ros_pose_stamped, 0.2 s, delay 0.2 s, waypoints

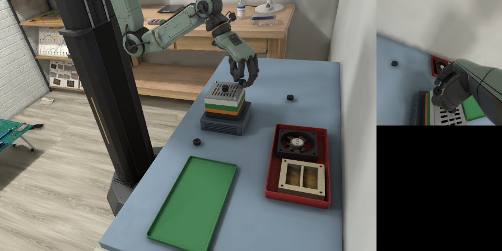R 551 -2 151, 0 -1 -100, 94 -34 0, 29, tips 19 32 148, 31 79 150, 8 81 149, -13 50 73. Camera 876 -818 623, -46 66 -60, 86 50 -12
pose: {position: {x: 0.5515, y: -0.0022, z: 0.1512}, orientation: {x: 0.818, y: 0.575, z: -0.003, w: 0.002}}
gripper: {position: 0.0291}
thumb: {thumb_x: 0.0190, thumb_y: 0.0318, thumb_z: 0.1483}
index: {index_x: 0.0313, index_y: 0.0795, index_z: 0.1498}
middle: {middle_x: 0.0083, middle_y: 0.0805, middle_z: 0.1495}
ring: {ring_x: -0.0134, ring_y: 0.0495, ring_z: 0.0734}

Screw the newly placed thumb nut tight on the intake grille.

pose: {position: {x: 0.5507, y: -0.0030, z: 0.1505}, orientation: {x: 0.727, y: 0.686, z: -0.001, w: -0.001}}
gripper: {position: 0.0292}
thumb: {thumb_x: 0.0189, thumb_y: 0.0312, thumb_z: 0.1483}
index: {index_x: 0.0313, index_y: 0.0797, index_z: 0.1498}
middle: {middle_x: 0.0085, middle_y: 0.0803, middle_z: 0.1494}
ring: {ring_x: -0.0134, ring_y: 0.0485, ring_z: 0.0794}
